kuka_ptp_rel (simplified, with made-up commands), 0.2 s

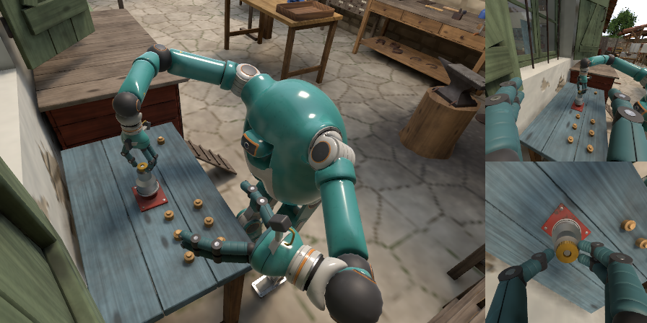R joints 112 57 -83 93 -76 86 104, 512 -138 161, 0 1 -100, -71 71 0, 35, tips 0 -27 146, 12 26 147, -12 25 147. L joints 53 65 30 83 -54 90 -123, 471 359 452, 35 -93 -7, -93 -36 2, 126, tips 0 75 145, 12 -74 147, -12 -74 147. Torso joints 451. Base. Camera 612 625 852, -41 -61 -68, -86 51 6

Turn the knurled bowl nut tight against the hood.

R: PTP_REL {A1 -1.45, A2 0.10, A3 2.24, A4 0.44, A5 -1.19, A6 0.91, A7 -23.51}
R: GRIP(35.5)
